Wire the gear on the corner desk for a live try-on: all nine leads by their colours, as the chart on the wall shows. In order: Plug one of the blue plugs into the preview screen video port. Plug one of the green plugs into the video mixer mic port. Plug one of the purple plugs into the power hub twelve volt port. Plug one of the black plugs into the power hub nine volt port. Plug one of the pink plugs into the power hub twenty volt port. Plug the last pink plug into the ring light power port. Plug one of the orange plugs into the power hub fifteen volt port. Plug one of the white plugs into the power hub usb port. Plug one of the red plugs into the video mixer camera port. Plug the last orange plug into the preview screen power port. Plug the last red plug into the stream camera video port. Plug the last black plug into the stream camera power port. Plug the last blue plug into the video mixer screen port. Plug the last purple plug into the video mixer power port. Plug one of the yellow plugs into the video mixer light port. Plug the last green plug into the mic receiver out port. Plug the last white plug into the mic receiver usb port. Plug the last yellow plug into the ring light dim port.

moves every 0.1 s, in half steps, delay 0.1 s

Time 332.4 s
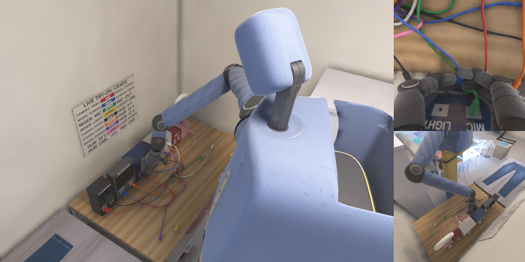C538 R446796539478596516448502415008t500482659i515508662m485516661e551657564

R518492486500496500500t500489501i500519499m500511500
R537486477498490500500t500493501i500511500m500510500
R550476470498480498500t500498500i500505500m500507500
R553470465499468496500m500501500
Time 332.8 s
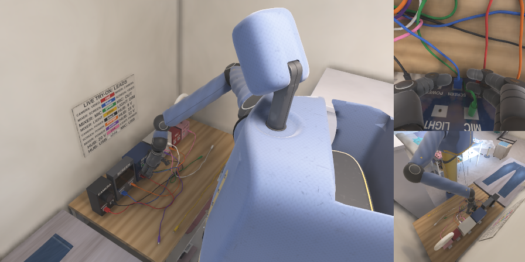C538 R449795537478596515451502413031t500472659i515525660m485526660e554655565

R548470460499462496500m500498500
R538476455499462496500
R527484447499462496500
R518492438499462494500m500499500
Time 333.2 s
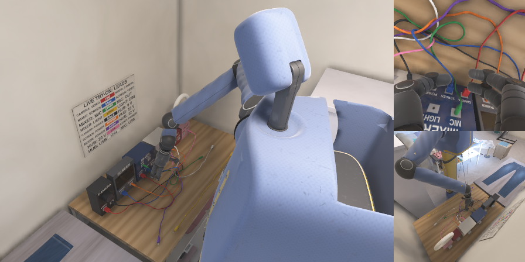C538 R459790528477597508474502403032t500472659i515526660m485527660e562650566

R511496435499462494500
R509498435499462494500
R509498435499462494500e480510499
R509498435499462496500e474506499
